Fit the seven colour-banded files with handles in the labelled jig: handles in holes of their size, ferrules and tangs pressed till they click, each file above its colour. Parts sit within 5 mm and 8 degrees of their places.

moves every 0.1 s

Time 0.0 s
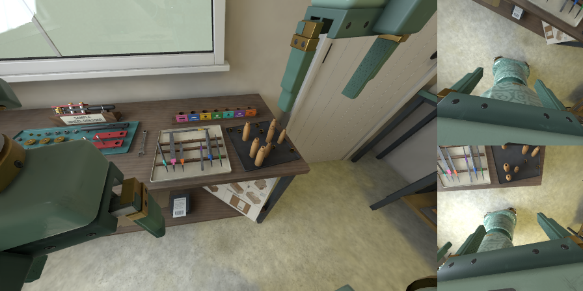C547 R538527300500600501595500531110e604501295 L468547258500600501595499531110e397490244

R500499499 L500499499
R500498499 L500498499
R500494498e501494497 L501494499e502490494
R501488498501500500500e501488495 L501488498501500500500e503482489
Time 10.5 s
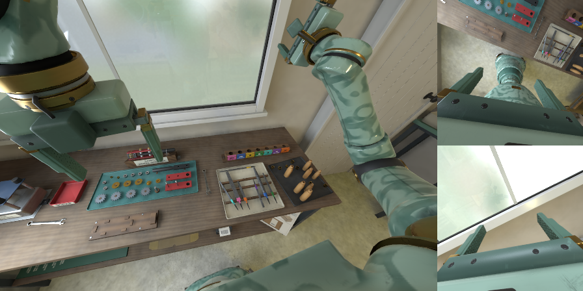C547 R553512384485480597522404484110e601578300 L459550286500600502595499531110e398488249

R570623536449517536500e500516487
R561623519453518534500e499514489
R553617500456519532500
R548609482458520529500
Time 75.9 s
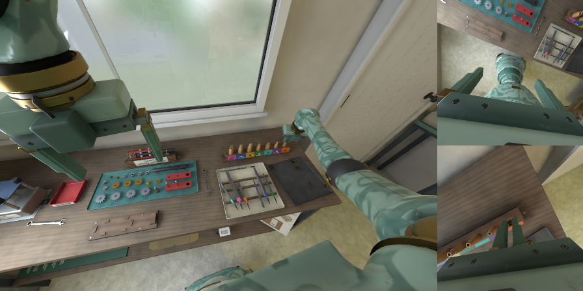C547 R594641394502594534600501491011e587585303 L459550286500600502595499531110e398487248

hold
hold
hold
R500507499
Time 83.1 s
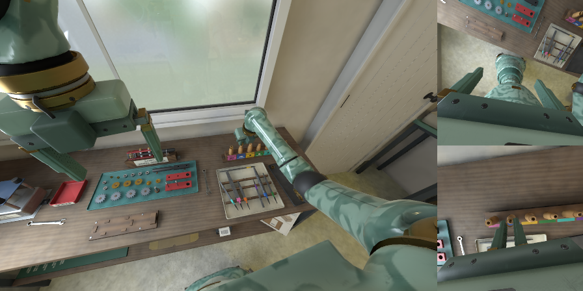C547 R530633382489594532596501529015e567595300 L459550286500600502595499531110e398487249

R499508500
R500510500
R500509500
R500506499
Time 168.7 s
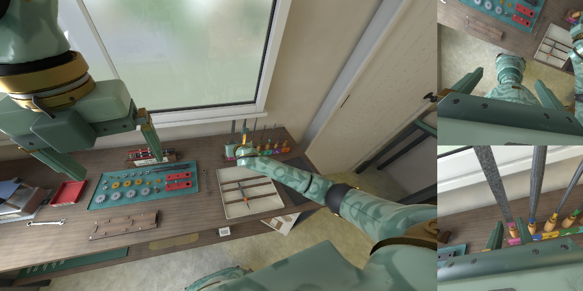C547 R518627376485552584598499517030e587597291 L459550286500600502595499531110e398487249

R508514459476499494496
R509522452466498492500e504496503
R509526451460498491500e496496509
R510526450456498490500e488496513
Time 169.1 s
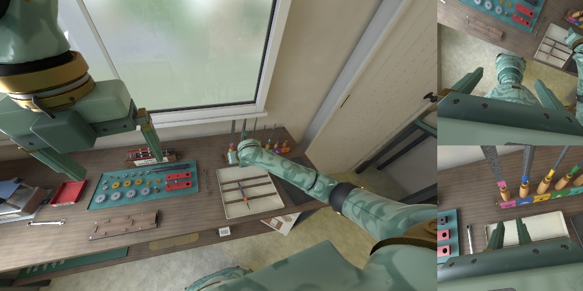C547 R521635360491583556598498519026e588596291 L459550286500600502595499531110e398487249

R510524449455497489500
R510522449456497489500
R510520450457498490500
R511518451457498490500
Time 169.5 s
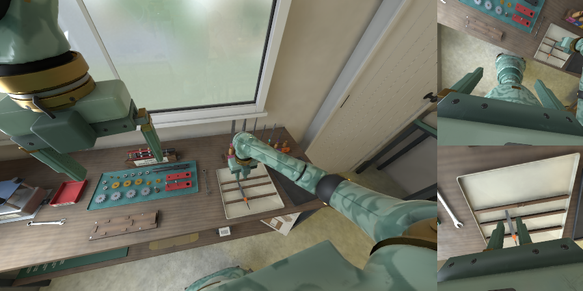C547 R526646336505599489597498525026e582594297 L459550286500600502595499531110e398487249

R510515456461498491500
R507510467471499493500
R504505479482500496500
R502502490491500498500
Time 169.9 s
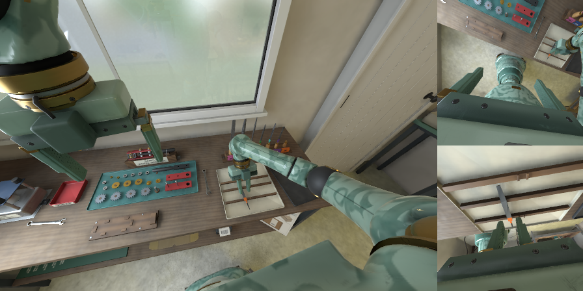C547 R528651324513588454596500527026e576592302 L459550286500600502595499531110e398487248

hold
hold
hold
R499506499499500500500
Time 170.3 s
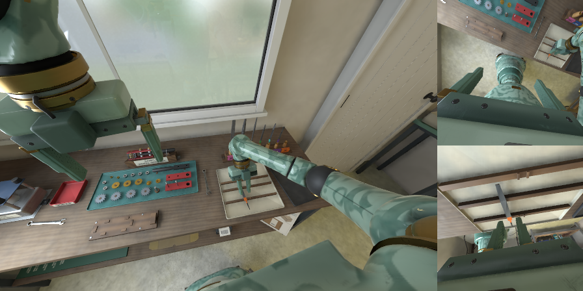C547 R528651324514587453596500527026e575592302 L459550286500600502595499531110e398487249

R499513499
R498517499499501500500
R499516500
R499510500
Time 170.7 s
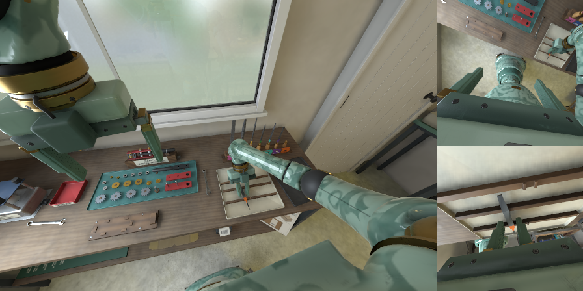C547 R528658323513586451596500526026e572594300 L459550286500600502595499531110e398487249

hold
hold
R500499499500500500474
hold
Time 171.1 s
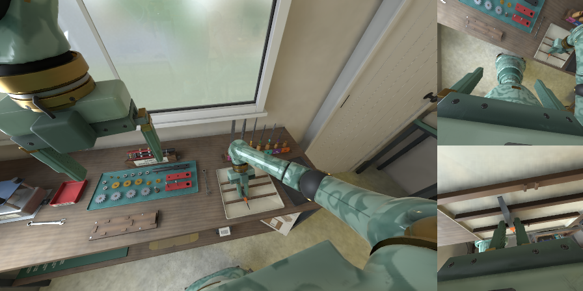C547 R528658323513586451596500526020e571594300 L459550286500600502595499531110e398487249

hold
R500500500
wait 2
R500493500
R502485502502500500500
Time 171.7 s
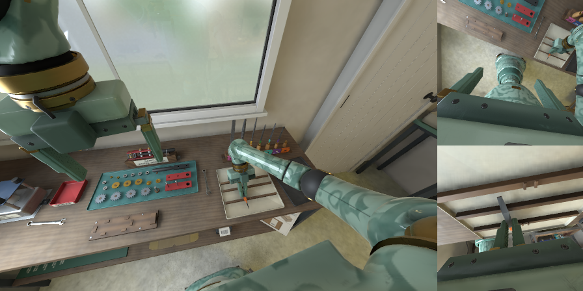C547 R528657323513586451596500526010e572594300 L459550286500600502595499531110e398487249

R512480512508501502500e521495499
R524480522515501504500
R534482532521501505500
R540483538526501506500
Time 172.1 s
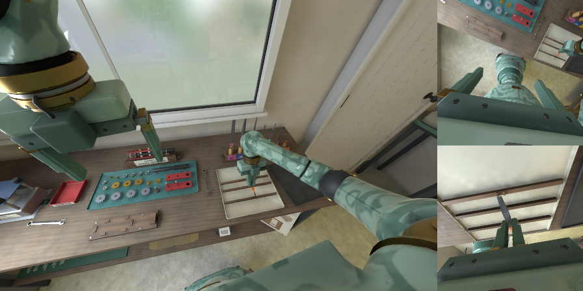C547 R538648334507596474597499525010e584592298 L459550286500600502595499531110e398488249

R542484541528501506500
R543483542529501506500e541495474
R542482542528502507500e538494473
R542481542528502507500
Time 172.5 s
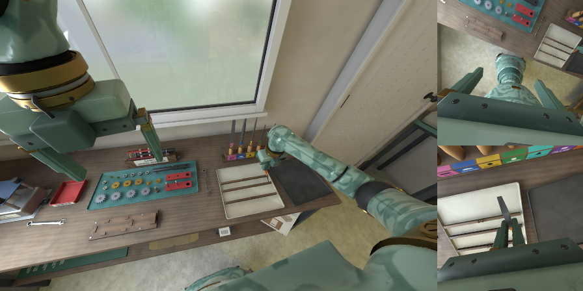C547 R557640352498599515598499522010e602589288 L459550286500600502595499531110e398487248

R542481542529501507500
R542480542529501507500
R542479542529502507500
R543479542529502507500
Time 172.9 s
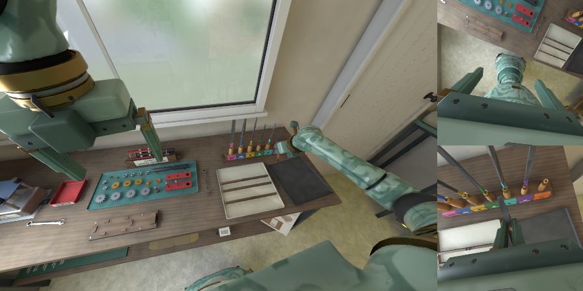C547 R573632368490586550598499520010e614584278 L459550286500600502595499531110e398487248

R543479541529502507500
R542478541529502507500
R536481540525502506500
R529485539520501504500
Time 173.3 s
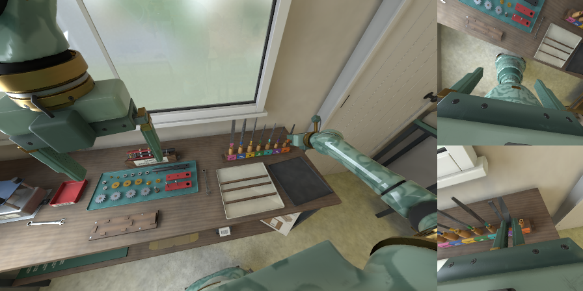C547 R591622387485556581598500519010e618582272 L459550286500600502595499531110e398487249

R515492532511501503500
R503498522504501502500
R499501511
hold
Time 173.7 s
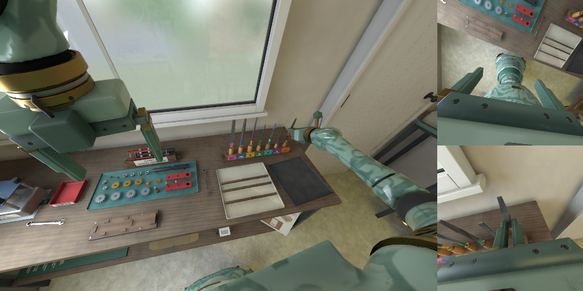C547 R593621395484550585598501518010e615583278 L459550286500600502595499531110e398487248

hold
hold
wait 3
R500501499
hold
